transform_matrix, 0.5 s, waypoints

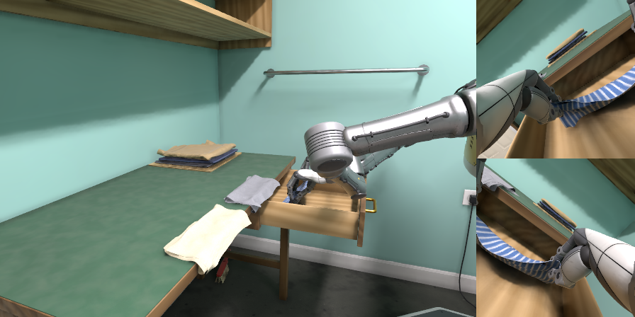R 667 -185 743, 46 8 -88, 87 15 47, 0, tips 16 33 133, 24 48 133, 6 51 135, -11 51 131. L 637 32 744, 46 4 -89, -88 -10 -46, 0, tips 17 -39 135, 26 -55 136, 6 -54 136, -11 -51 131. Base. Camera 265 1093 1171, 48 -84 -25, -87 -50 -1
right matrix: -0.171 0.871 0.461 0.667 0.985 0.150 0.081 -0.185 0.001 0.468 -0.884 0.743; gripper: 0.000; thumb: 0.016 0.033 0.133; index: 0.024 0.048 0.133; middle: 0.006 0.051 0.135; ring: -0.011 0.051 0.131
left matrix: 0.105 -0.882 0.460 0.637 -0.994 -0.095 0.045 0.032 0.004 -0.462 -0.887 0.744; gripper: 0.000; thumb: 0.017 -0.039 0.135; index: 0.026 -0.055 0.136; middle: 0.006 -0.054 0.136; ring: -0.011 -0.051 0.131
base: 0.000 0.000 0.000

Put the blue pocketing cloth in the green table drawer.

right matrix: -0.171 0.911 0.376 0.642 0.985 0.157 0.066 -0.187 0.001 0.381 -0.924 0.720; thumb: 0.021 0.074 0.113; index: 0.017 0.028 0.122; middle: 0.005 0.038 0.128; ring: -0.011 0.052 0.131
left matrix: 0.105 -0.919 0.379 0.612 -0.994 -0.099 0.037 0.028 0.004 -0.381 -0.924 0.721; thumb: 0.023 -0.086 0.109; index: 0.017 -0.027 0.121; middle: 0.005 -0.039 0.128
